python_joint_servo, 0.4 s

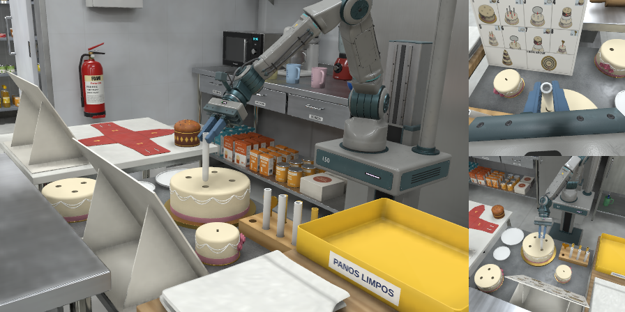R joints -23 32 -40 112 -67 -35 -116, 693 -26 237, 78 18 -60, 24 -97 1, 17. Torso joints 512. Base. Camera 1356 993 557, -57 -77 -29, -81 59 2
arm.servo_j([-0.407, 0.559, -0.703, 1.949, -1.170, -0.614, -2.030])
arm.gripper.move(0.017)
torso.move(0.512)
base.move(0.000, 0.000, 0.000)

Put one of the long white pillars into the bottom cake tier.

arm.servo_j([-0.403, 0.632, -0.693, 1.969, -1.046, -0.665, -2.138])
arm.gripper.move(0.000)
